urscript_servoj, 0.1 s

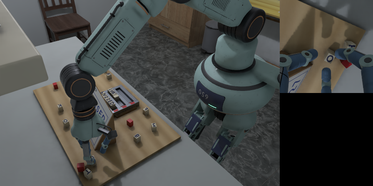R joints 2 48 76 9 49 0, 595 10 860, 2 12 -99, 99 -14 0, 35, tips 0 -26 146, 22 13 147, -23 13 146. Torso joints 281. Base. Camera 723 435 1429, -45 -64 -62, -82 58 0
servoj([0.0318, 0.8361, 1.3200, 0.1615, 0.8466, 0.0027])
rq_move(191)
set_thumb([0.000, -0.026, 0.146])
set_index([0.022, 0.013, 0.147])
set_middle([-0.023, 0.013, 0.146])
set_torso([0.281])
set_base([0.000, 0.000, 0.0000])

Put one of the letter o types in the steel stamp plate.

servoj([0.0362, 0.8522, 1.3211, 0.1754, 0.8306, -0.0481])
rq_move(192)
set_thumb([0.000, -0.025, 0.146])
